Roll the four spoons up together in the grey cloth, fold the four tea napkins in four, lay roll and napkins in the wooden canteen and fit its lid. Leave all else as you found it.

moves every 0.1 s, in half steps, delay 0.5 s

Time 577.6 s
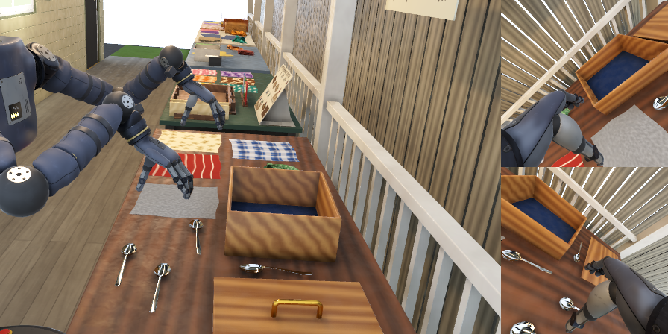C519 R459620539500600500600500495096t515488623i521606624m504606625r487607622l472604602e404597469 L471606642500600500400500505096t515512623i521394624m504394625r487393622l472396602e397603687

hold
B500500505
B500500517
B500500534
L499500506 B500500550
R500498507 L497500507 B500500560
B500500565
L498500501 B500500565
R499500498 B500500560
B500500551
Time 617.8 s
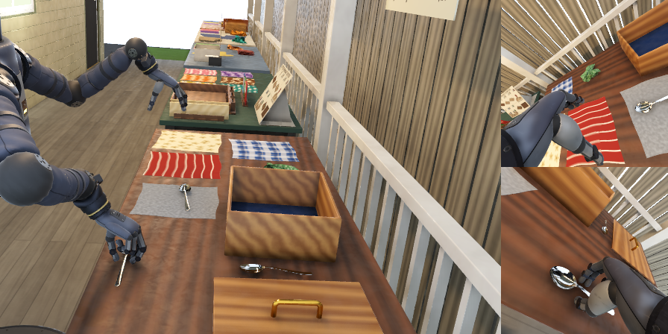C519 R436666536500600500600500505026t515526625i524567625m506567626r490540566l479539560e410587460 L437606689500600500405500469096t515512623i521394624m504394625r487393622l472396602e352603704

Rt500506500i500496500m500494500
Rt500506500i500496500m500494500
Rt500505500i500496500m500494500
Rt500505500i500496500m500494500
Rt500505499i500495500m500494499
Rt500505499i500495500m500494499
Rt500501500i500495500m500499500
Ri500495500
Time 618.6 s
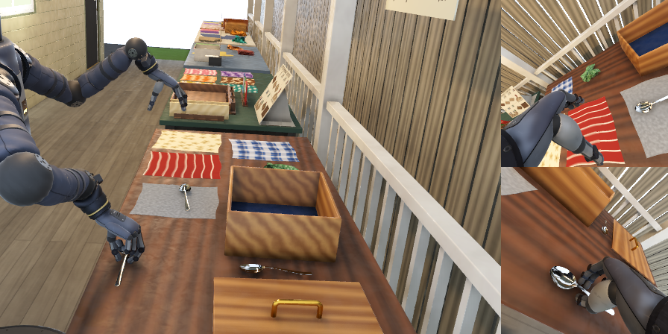C519 R436666537500600500600500505014t515532625i524563625m506561626r490540566l479539560e410587460 L437606689500600500405500469096t515512623i521394624m504394625r487393622l472396602e352603704

Rt500503499i500499499m500499499r500500499
Rt501509497i499498499m500496498r500501498l500500498
Rt501512496m500495498r500500497l501500497
Rt501509497i499498499r500500497
Rt500504499i499497499m500497499r500500497l501501497
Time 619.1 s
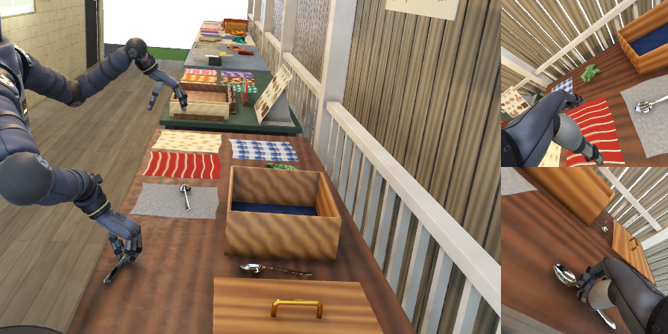C519 R436666537500600500600500505002t515538624i524556626m506553625r490540566l479539560e410587460 L437606689500600500405500469096t515512623i521394624m504394625r487393622l472396602e352603704

Rt499500500i500499499m500498499r500500497
Rt500499501m500499500r500500497l500500498
Rr500501498l500501498
R501494502t500501500l500501499
R501488502i500499500m499498499
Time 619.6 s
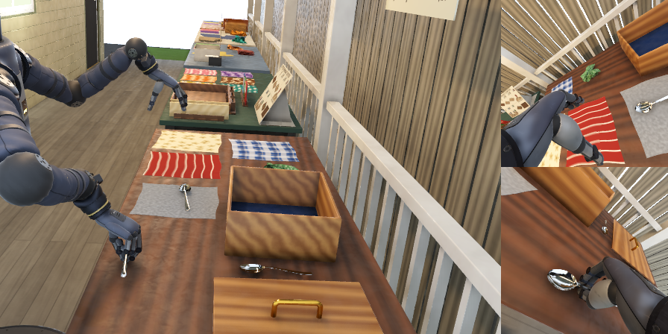C519 R436666537500600500600500505000t516544623i523554625m506552625r490540563l479539557e410587460 L437606689500600500405500469096t515512623i521394624m504394625r487393622l472396602e352603704

R501482502
R500478503
R500476503i500499500
R502474503
R503472505500498500500
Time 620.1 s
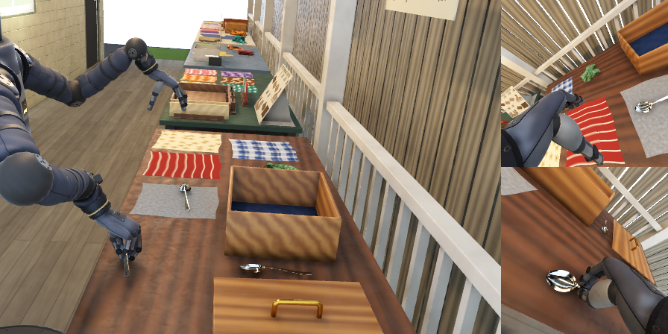C519 R436666537500600500600500505000t516542624i523554624m507552625r490541560l479540554e410587460 L437606689500600500405500469096t515512623i521394624m504394625r487393622l472396602e352603704

R502472506
R504472512
R508470521500502500500
R509476533
R513482545500504500500
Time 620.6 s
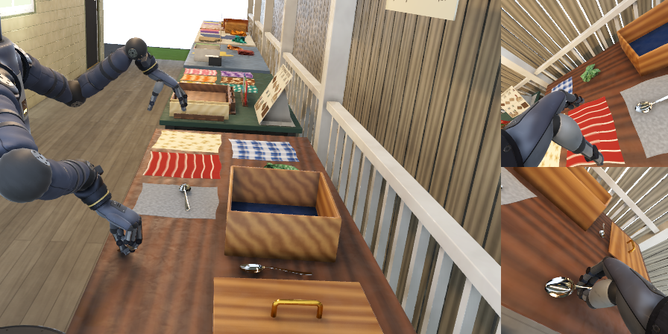C519 R436660538500600500600500505000t516542624i524554625m506551625r490541560l479541554e409585460 L437606689500600500405500469096t515512623i521394624m504394625r487393622l472396602e352603704

R514490554e552522552
R516496560500504500500e554524562
R518498566500506500500e553528570
R518500570500506500500
R518500573500506500500
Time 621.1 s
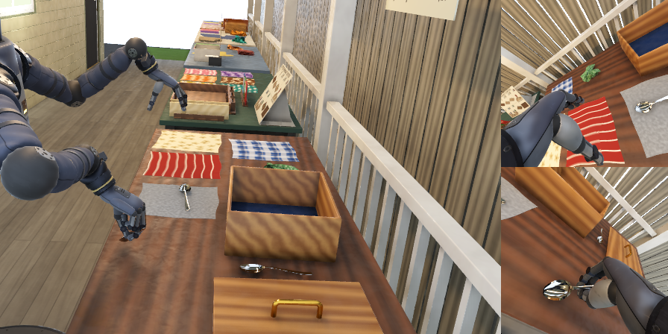C519 R438652542500600500600500504000t516542624i524554625m506551625r490541560l479541554e413585462 L437606689500600500405500469096t515512623i521394624m504394625r487393622l472396602e352603704

R518500573500506500500
R520498572500504500500
R518498570502504499500e528514576
R517500572502506499500e526510577
R520500572500506500500
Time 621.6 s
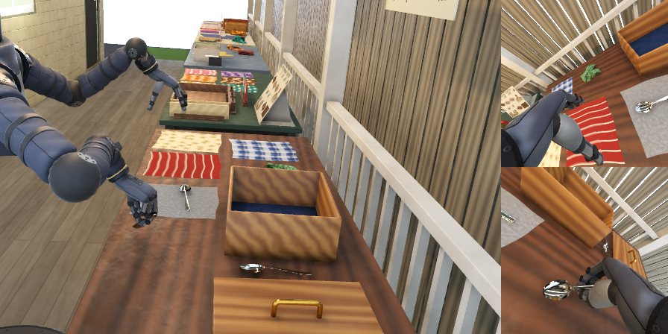C519 R443651560500600500600500500000t516542624i524554625m506551625r490541560l479541554e427593480 L437606689500600500405500469096t515512623i521394624m504394625r487393622l472396602e352603704

R520498572500506500500
R520498572502506499500
R517500572502504499500
R517498572500504500500t500502499
R520498572499506498500e503498576
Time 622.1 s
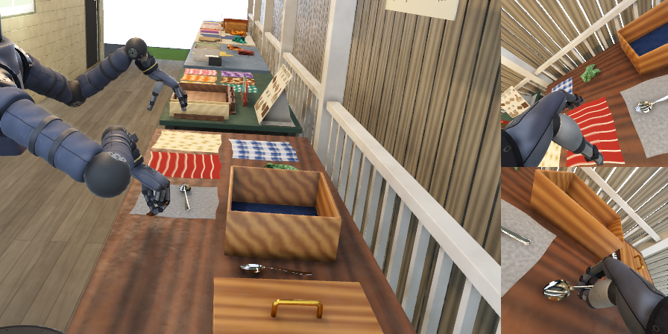C519 R447651578500600500600500495000t516542624i524554625m506551625r490541560l479541554e436598502 L437606689500600500405500469096t515512623i521394624m504394625r487393622l472396602e352603704

R520500572500506497500e500494576
R517500572502506499500t500503499m500498499e495496572
R517500572500506500500t500504499i499498500r500501499e492496572
R517500569500506500500i499498499m500497499l500500499
R515500566502506499500t500505498i499497499r500501498l500500498
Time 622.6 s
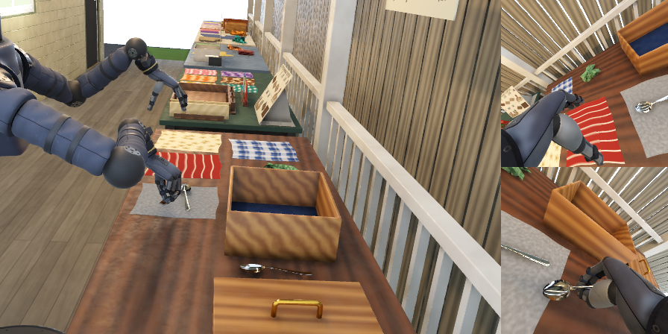C519 R453651600499600500599501489000t516542624i524554625m506551625r490541560l479541554e439601523 L437606689500600500405500469096t515512623i521394624m504394625r487393622l472396602e352603704

R513500562502506499500t500506498m500496499r500501498
R511502556502506499500t500507497i500497499r500501498l500501498
R507502551502506499500m500497498r499501498
R507502547502506499500m500497498
R506502543500506500500t500505498
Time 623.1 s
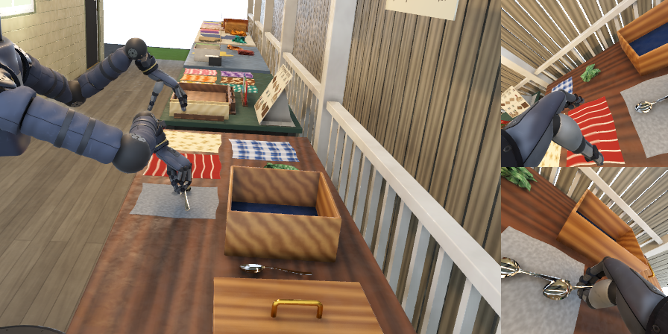C519 R459651620500600499599500483000t516542623i523553625m506551625r490542559l479541554e438600544 L437606689500600500405500469096t515512623i521394624m504394625r487393622l472396602e352603704

R502504538500506500500t500501500i500499500m500499500
R502504533502506499500r500500501l501499501
R503502528502506499500t500501500r500499502l501499502
R502500520i499499500r500499503
R502500513500502500500l500499502
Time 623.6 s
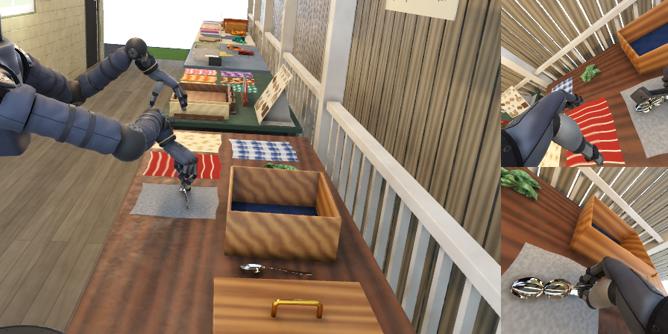C519 R461652636500600500597500477000t516543623i524553625m506550625r490543556l478542551e432599561 L437606689500600500405500469096t515512623i521394624m504394625r487393622l472396602e352603704

R500500507
Rr500500501
hold
hold
R498504501
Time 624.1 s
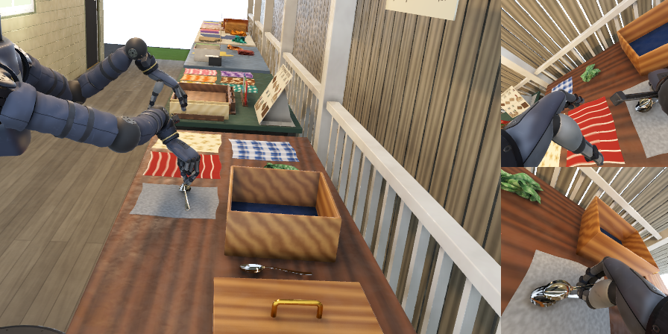C519 R462653645500600500596500472000t516542624i524553625m506550625r490542558l478541553e426597571 L437606689500600500405500469096t515512623i521394624m504394625r487393622l472396602e352603704

R496508501
R494508502500498497500
R494508502e500498500
R496508501500498500500
R497508500
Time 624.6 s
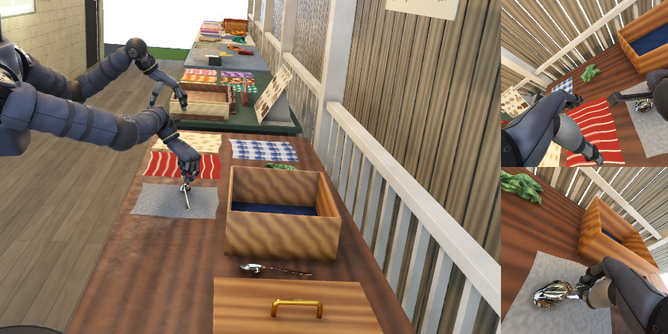C519 R462653645500600500596500472000t516542624i523553625m506550625r490542560l478540554e425597573 L437606689500600500405500469096t515512623i521394624m504394625r487393622l472396602e352603704

R499510498500498500500
R499510498500496500500
R500510497500496500500
R500510497500496500500
R500510497
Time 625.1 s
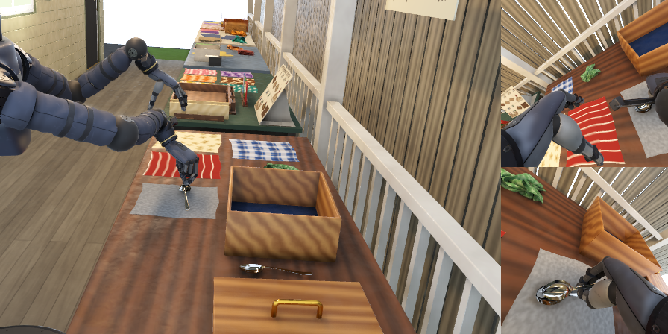C519 R461655646501600500596499473000t516542624i523553625m506550625r490542560l478540554e425597573 L437606689500600500405500469096t515512623i521394624m504394625r487393622l472396602e352603704

R500510497500498500500
R500510497500496500500
R500510497500496500500
R500510497500496500500
R500510497
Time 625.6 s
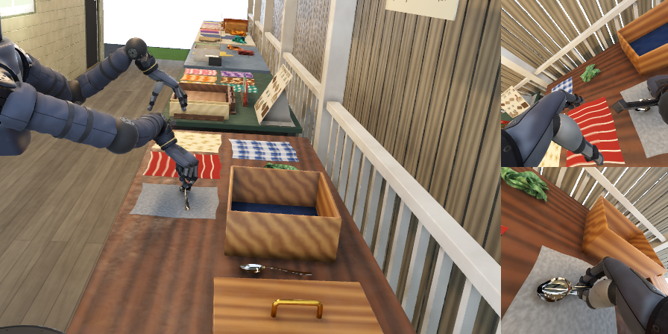C519 R461658646501600500597500476000t516542624i523553625m506550625r490542560l478540554e425599572 L437606689500600500405500469096t515512623i521394624m504394625r487393622l472396602e352603704

R502510499500498500500
R502508499500496500500
R499504498
hold
hold
